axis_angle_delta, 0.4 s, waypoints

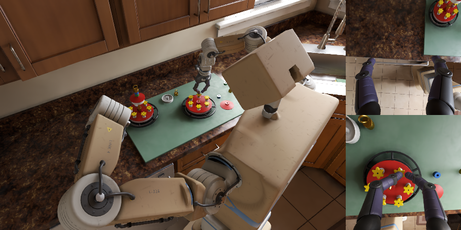R 493 -295 92, 16 -6 -99, -37 -93 0, 4, tips 0 -10 145, 0 11 147. L 407 351 294, 47 -8 -88, -17 -98 0, 126, tips 0 75 146, 0 -74 147. Base. Camera -127 521 917, 52 -49 -70, -72 -70 -4

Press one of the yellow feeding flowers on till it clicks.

right position: 1.5 3.6 0.5; rotation: -0.82 0.51 0.27 0.4; gripper: 0.7; thumb: 0.0 -0.2 0.2; index: 0.0 0.0 0.0
left position: 0.0 -0.1 0.0; rotation: 0.99 0.11 -0.02 0.1
base: 0.0 0.0 0.0
